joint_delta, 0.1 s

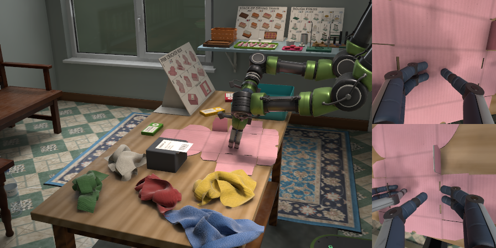R joints 5 12 81 55 -86 78, 557 -139 859, 28 23 -93, 3 -97 -23, 26, tips 0 -22 145, 12 21 146, -12 22 147. L joints -12 19 61 55 -71 82, 560 0 802, 18 -23 -96, -7 -97 22, 23, tips 0 22 146, 12 -20 146, -12 -17 144. Torso joints 668. Base. Camera 410 1473 1466, 21 -91 -37, -98 -22 -2

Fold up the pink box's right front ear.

R563418594517431483499t500500500i500500500m500500500 L500495495510513481517t500500500i500500500m500466507 T499
